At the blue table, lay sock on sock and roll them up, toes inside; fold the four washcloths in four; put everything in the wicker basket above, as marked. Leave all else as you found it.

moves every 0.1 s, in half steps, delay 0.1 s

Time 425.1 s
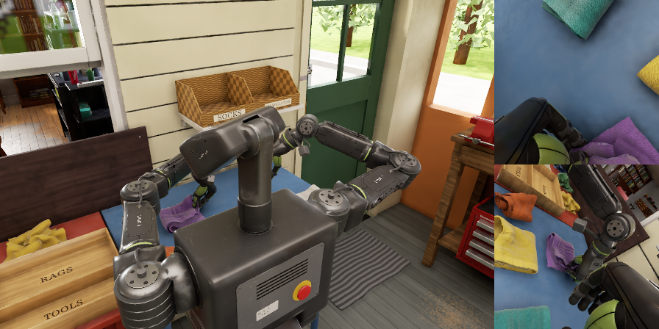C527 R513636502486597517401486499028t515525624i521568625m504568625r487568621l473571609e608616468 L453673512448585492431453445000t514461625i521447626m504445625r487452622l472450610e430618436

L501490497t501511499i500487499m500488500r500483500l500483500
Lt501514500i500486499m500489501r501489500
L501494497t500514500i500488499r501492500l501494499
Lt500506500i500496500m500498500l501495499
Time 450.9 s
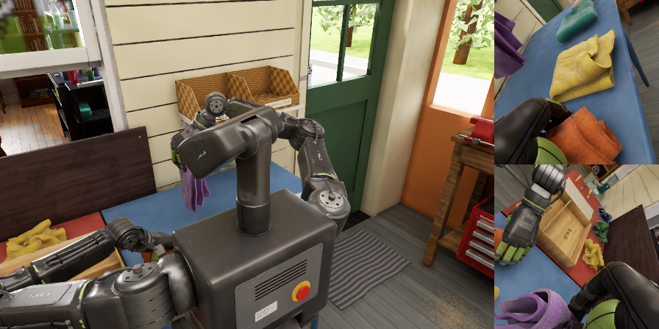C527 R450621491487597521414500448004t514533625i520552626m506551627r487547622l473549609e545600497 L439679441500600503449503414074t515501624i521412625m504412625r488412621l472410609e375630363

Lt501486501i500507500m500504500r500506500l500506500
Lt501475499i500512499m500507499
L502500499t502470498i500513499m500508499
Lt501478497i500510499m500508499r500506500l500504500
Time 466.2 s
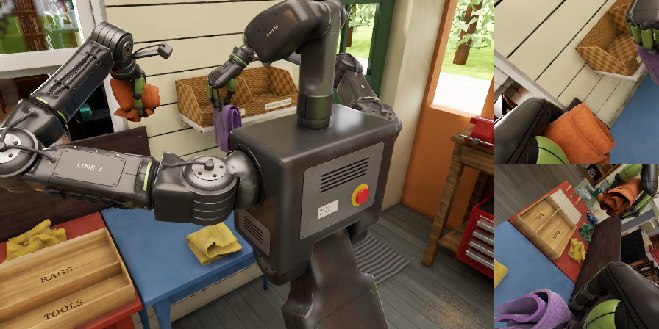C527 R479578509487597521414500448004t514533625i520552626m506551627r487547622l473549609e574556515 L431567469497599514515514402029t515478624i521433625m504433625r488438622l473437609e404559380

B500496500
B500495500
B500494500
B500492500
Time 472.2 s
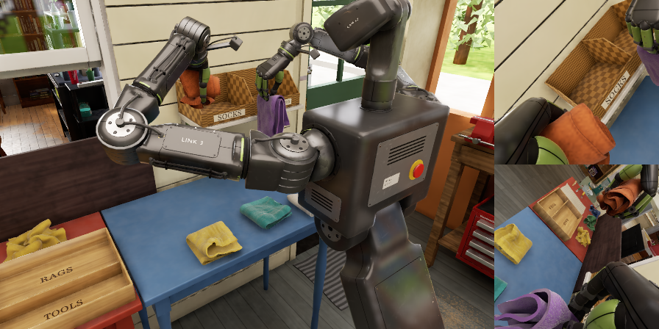C527 R518578534487597521414500448004t514533625i520552626m506551627r487547622l473549609e613556540 L469567494497599514515514402029t515478624i521433625m504433625r488438622l473437609e443559405

B500491500
B500492500
B500493499
B500494500
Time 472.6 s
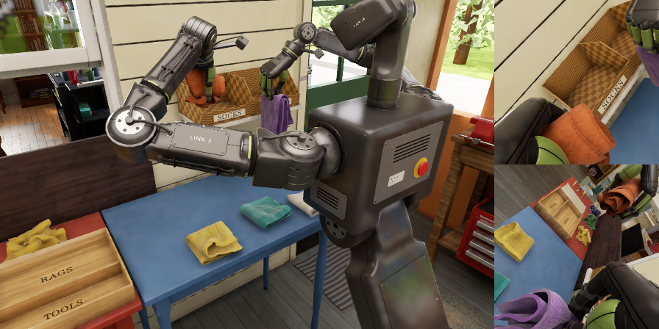C527 R521578536487597521414500448004t514533625i520552626m506551627r487547622l473549609e616556542 L473567496497599514515514402029t515478624i521433625m504433625r488438622l473437609e446559407

B500495500
B500496500
hold
B500499500
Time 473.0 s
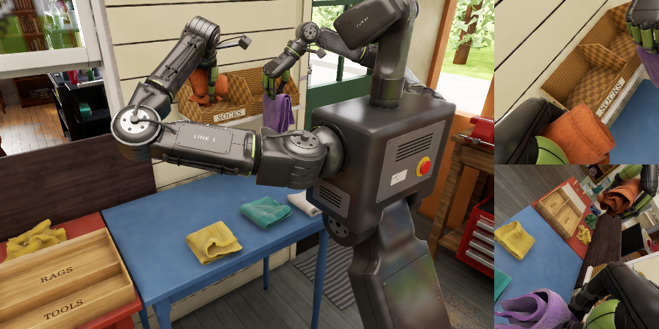C527 R523578537487597521414500448004t514533625i520552626m506551627r487547622l473549609e618556543 L474567497497599514515514402029t515478624i521433625m504433625r488438622l473437609e447559408

hold
B500498500
B500497500
B500495500
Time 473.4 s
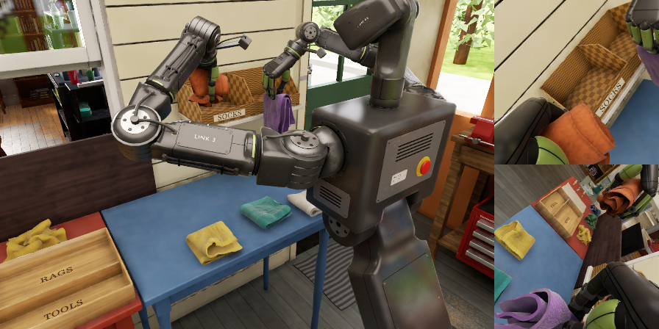C527 R523578537488597521414500448004t514533625i520552626m506551627r487547622l473549609e618556543 L474567497498599514515514402029t515478624i521433625m504433625r488438622l473437609e448559408

B500494500
B500493500
B500493500
B500492500
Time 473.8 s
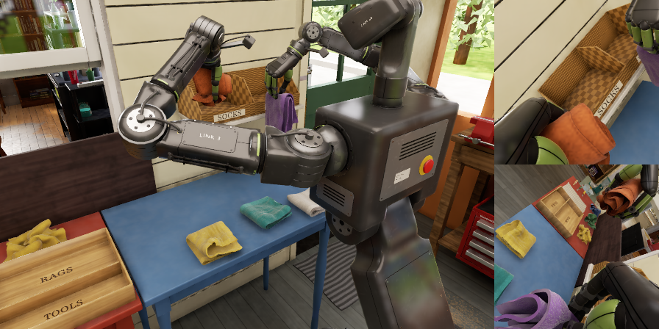C527 R525578539487597521414500448004t514533625i520552626m506551627r487547622l473549609e620556544 L477567499497599514515514402029t515478624i521433625m504433625r488438622l473437609e450559409

B500491500
B500490500
B500490500
B500489500
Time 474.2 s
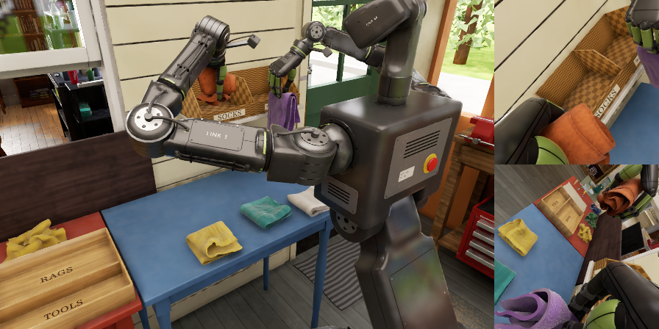C527 R529578541488597521414500448004t514533625i520552626m506551627r487547622l473549609e624556547 L481567501497599514515514402029t515478624i521433625m504433625r488438622l473437609e454559412

B500489500
B500490500
B500491500
B500491500
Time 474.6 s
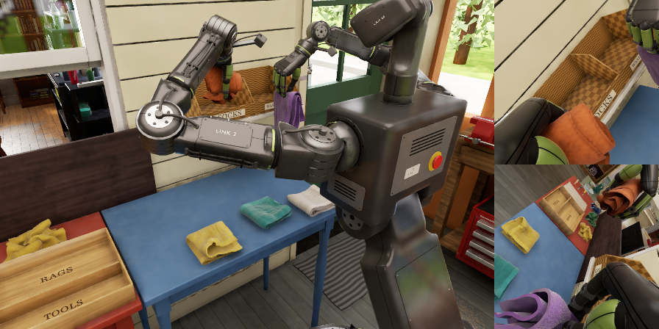C527 R533578544487597521414500448004t514533625i520552626m506551627r487547622l473549609e627556549 L484567504497599514515514402029t515478624i521433625m504433625r488438622l473437609e457559414

B500491500
B500492500
B500493500
B500494500
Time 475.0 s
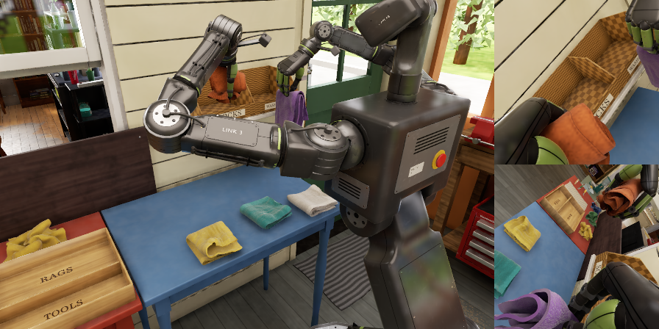C527 R536578546487597521414500448004t514533625i520552626m506551627r487547622l473549609e631556551 L487567505497599514515514402029t515478624i521433625m504433625r488438622l473437609e460559416

B500496500
B500497500
hold
hold
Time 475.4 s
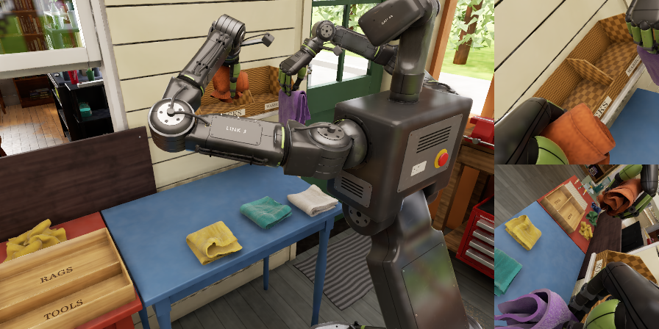C527 R537578546487597521414500448004t514533625i520552626m506551627r487547622l473549609e632556552 L489567506497599514515514402029t515478624i521433625m504433625r488438622l473437609e462559417

B499498500
B499496500
B500494500
B500492500
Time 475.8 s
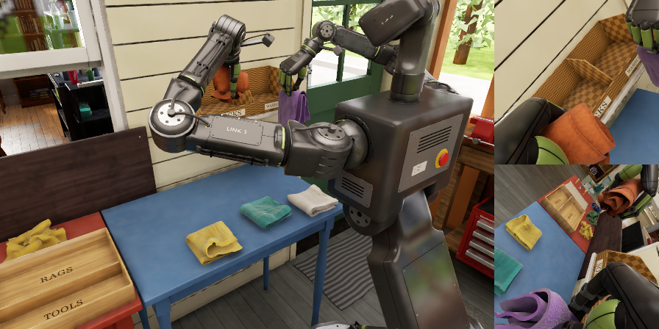C527 R538578547488597521414500448004t514533625i520552626m506551627r487547622l473549609e634556553 L490567507498599514515514402029t515478624i521433625m504433625r488438622l473437609e463559418

B500491500
B500491500
B500491500
B500491500
